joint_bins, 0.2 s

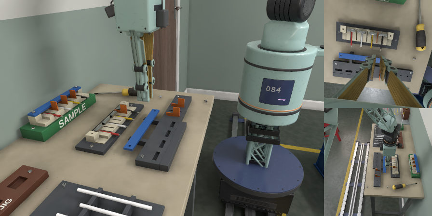R joints 35 35 108 -1 36 -123, 633 -418 90, 0 -1 -100, -100 1 0, 14. Torso joints 66. Base. Camera 1170 -202 336, -85 -27 -46, -29 96 -2

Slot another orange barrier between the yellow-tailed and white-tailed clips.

119 122 141 128 121 137 20 128 128 128 128
